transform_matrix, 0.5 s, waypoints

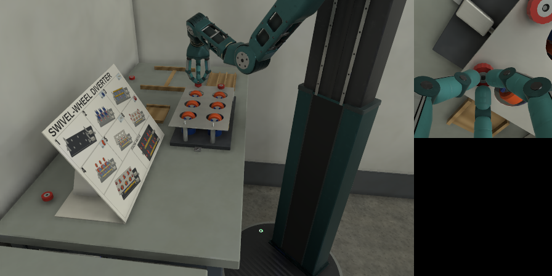R 59 -508 119, 0 0 -100, 62 79 0, 9, tips 0 -13 152, 11 6 152, -11 6 152. Base. Camera 805 467 632, -53 -65 -55, -78 63 1
matrix: -0.786 0.618 0.002 0.059 0.618 0.786 -0.001 -0.508 -0.002 0.001 -1.000 0.119; gripper: 0.009; thumb: 0.000 -0.013 0.152; index: 0.011 0.006 0.152; middle: -0.011 0.006 0.152
base: 0.000 0.000 0.000

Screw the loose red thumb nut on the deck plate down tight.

matrix: -0.845 0.534 -0.001 0.058 0.534 0.845 -0.004 -0.507 -0.001 -0.004 -1.000 0.104; thumb: 0.000 -0.013 0.153; index: 0.011 0.007 0.153; middle: -0.011 0.007 0.153
